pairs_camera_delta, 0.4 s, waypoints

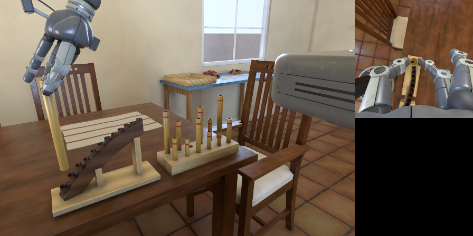R -299 -77 498, -38 92 -3, -61 -23 76, 15, tips 0 -22 175, 30 95 176, 0 17 178, -30 95 176. Camera 402, -3 -95 -32

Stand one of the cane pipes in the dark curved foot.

position x=-8 y=+19 z=+2 rotation rx=+0.1 ry=-0.2 rz=+0.7 grip=-15 thumb thumb_x=+0 thumb_y=+14 thumb_z=-5 index index_x=+0 index_y=+0 index_z=+0 middle middle_x=+0 middle_y=-20 middle_z=-9 ring ring_x=+0 ring_y=+0 ring_z=+0
